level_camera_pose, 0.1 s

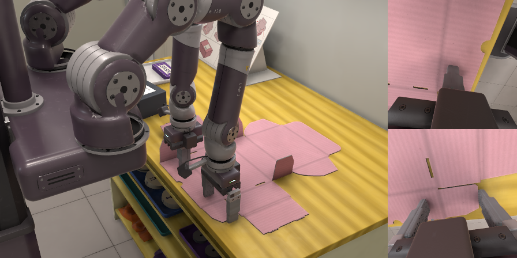R 60 721 863, 2 100 7, 51 5 -86, 94. L -31 722 1032, 0 100 0, -87 0 -49, 0. Base. Camera 737, 0 51 86, 100 1 0
R515680466502600507551505414094 L492680508500600500413500451000 B500500500

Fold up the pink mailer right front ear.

R515678466502600509551507414094 L492682508500600500413500451000
